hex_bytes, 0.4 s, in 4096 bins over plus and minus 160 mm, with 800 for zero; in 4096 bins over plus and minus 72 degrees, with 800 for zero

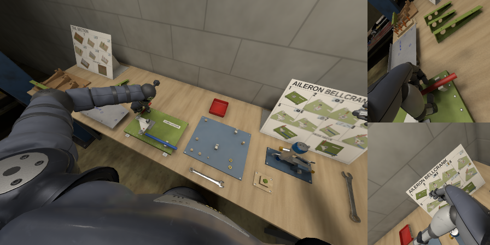R 486 255 212, -49 43 76, 87 29 40, 96, tips 15 -12 123, 21 106 124, 4 106 125, -13 107 122, -28 104 102. L -243 584 479, 6 100 -2, 92 -6 -38, 13, tips 18 -27 106, 18 -67 108, 6 -44 71, -10 -41 62, -22 -40 55. Base. Head 17 56. Camera 613, 0 83 56, 100 0 0

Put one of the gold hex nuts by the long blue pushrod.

8008008008008008000008008008008008008008008008008008008008008008007DE8C66F18007F986FDD48008008008008008008008008008017FE81C804806826800800800800800
